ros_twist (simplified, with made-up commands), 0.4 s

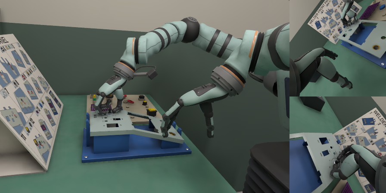R 671 -126 60, 0 -1 -100, 87 49 -1, 9, tips 14 24 91, 15 55 92, 5 36 62. L 503 57 97, 4 0 -100, -100 7 -4, 81, tips 13 10 103, 17 -88 105, 3 -88 105. Base. Camera 661 447 294, -15 -94 -29, -99 13 7

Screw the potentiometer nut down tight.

right_twist: {linear: {x: 0.000, y: 0.005, z: 0.000}, angular: {x: 0.00, y: -0.01, z: 1.78}}
right_gripper: {position: 0.009}
right_thumb: {thumb_x: 0.000, thumb_y: 0.000, thumb_z: 0.000}
right_index: {index_x: 0.000, index_y: 0.000, index_z: 0.000}
right_middle: {middle_x: 0.000, middle_y: 0.000, middle_z: 0.000}
left_twist: {linear: {x: 0.000, y: 0.000, z: 0.000}, angular: {x: 0.00, y: 0.00, z: 0.00}}
left_gripper: {position: 0.081}
left_thumb: {thumb_x: 0.000, thumb_y: 0.000, thumb_z: 0.000}
left_index: {index_x: 0.000, index_y: 0.000, index_z: 0.000}
left_middle: {middle_x: 0.000, middle_y: 0.000, middle_z: 0.000}
cmd_vel: {linear: {x: 0.000, y: 0.000}, angular: {z: 0.000}}
